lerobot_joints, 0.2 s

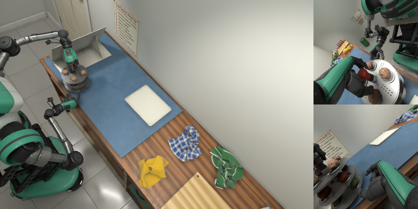R joints 42 28 -75 129 -31 -82 148, 452 59 58, 62 71 -33, 75 -66 0, 29, tips 15 16 124, 15 77 126, 6 43 74, -10 40 66, -22 39 60. L joints 117 44 -96 73 140 -89 -81, 530 161 193, 3 -9 -99, 37 92 -8, 54, tips 15 -13 124, 24 -81 126, 6 -81 125, -10 -40 66, -21 -38 59. Torso joints 206. Base. Camera 226 -820 1354, 42 31 -85, 74 -65 13
{"right_j1.pos": 42.3, "right_j2.pos": 27.7, "right_j3.pos": -74.8, "right_j4.pos": 129.4, "right_j5.pos": -30.8, "right_j6.pos": -82.3, "right_j7.pos": 148.3, "right_grip.pos": 30, "right_thumb_x.pos": 15.2, "right_thumb_y.pos": 16.2, "right_thumb_z.pos": 124.2, "right_index_x.pos": 15.2, "right_index_y.pos": 76.9, "right_index_z.pos": 125.6, "right_middle_x.pos": 6.3, "right_middle_y.pos": 43.3, "right_middle_z.pos": 73.8, "right_ring_x.pos": -9.8, "right_ring_y.pos": 39.9, "right_ring_z.pos": 65.8, "right_little_x.pos": -21.7, "right_little_y.pos": 39.2, "right_little_z.pos": 59.6, "left_j1.pos": 116.8, "left_j2.pos": 44.1, "left_j3.pos": -96.2, "left_j4.pos": 73.3, "left_j5.pos": 140.4, "left_j6.pos": -88.9, "left_j7.pos": -81.1, "left_grip.pos": 56, "left_thumb_x.pos": 15.1, "left_thumb_y.pos": -12.6, "left_thumb_z.pos": 124.1, "left_index_x.pos": 23.9, "left_index_y.pos": -81.4, "left_index_z.pos": 125.6, "left_middle_x.pos": 6.3, "left_middle_y.pos": -81.2, "left_middle_z.pos": 125.3, "left_ring_x.pos": -9.6, "left_ring_y.pos": -40.4, "left_ring_z.pos": 65.7, "left_little_x.pos": -21.3, "left_little_y.pos": -38.5, "left_little_z.pos": 58.7, "t1.pos": 206.1, "forward.pos": 0.0, "left.pos": 0.0, "turn_left.pos": 0.0}

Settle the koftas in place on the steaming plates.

{"right_j1.pos": 42.3, "right_j2.pos": 27.7, "right_j3.pos": -74.8, "right_j4.pos": 129.4, "right_j5.pos": -30.8, "right_j6.pos": -82.3, "right_j7.pos": 148.3, "right_grip.pos": 30, "right_thumb_x.pos": 15.4, "right_thumb_y.pos": 15.9, "right_thumb_z.pos": 124.2, "right_index_x.pos": 15.3, "right_index_y.pos": 77.0, "right_index_z.pos": 125.6, "right_middle_x.pos": 6.3, "right_middle_y.pos": 43.3, "right_middle_z.pos": 74.0, "right_ring_x.pos": -9.9, "right_ring_y.pos": 39.8, "right_ring_z.pos": 65.8, "right_little_x.pos": -21.3, "right_little_y.pos": 39.3, "right_little_z.pos": 59.0, "left_j1.pos": 116.7, "left_j2.pos": 43.9, "left_j3.pos": -96.2, "left_j4.pos": 72.8, "left_j5.pos": 140.4, "left_j6.pos": -89.0, "left_j7.pos": -81.3, "left_grip.pos": 56, "left_thumb_x.pos": 15.2, "left_thumb_y.pos": -12.7, "left_thumb_z.pos": 124.1, "left_index_x.pos": 24.0, "left_index_y.pos": -81.3, "left_index_z.pos": 125.6, "left_middle_x.pos": 6.3, "left_middle_y.pos": -81.3, "left_middle_z.pos": 125.2, "left_ring_x.pos": -9.7, "left_ring_y.pos": -40.2, "left_ring_z.pos": 65.9, "left_little_x.pos": -21.2, "left_little_y.pos": -39.2, "left_little_z.pos": 59.3, "t1.pos": 206.1, "forward.pos": 0.1, "left.pos": -0.1, "turn_left.pos": 0.0}
